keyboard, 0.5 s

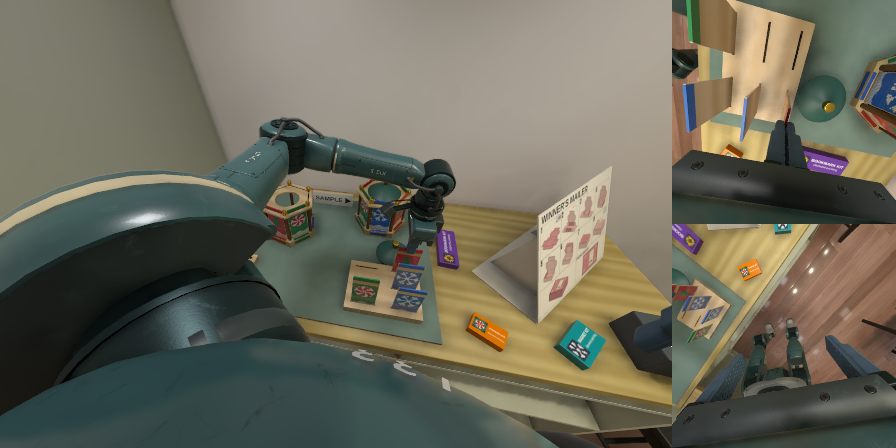R 307 197 25, 0 100 0, 67 0 -74, 110. L 196 449 377, 0 100 0, 18 0 98, 2. Base. Head 48 44. Camera 595, 0 69 72, 100 0 0

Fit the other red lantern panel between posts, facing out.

L> a35 r76 w31 q14 x2
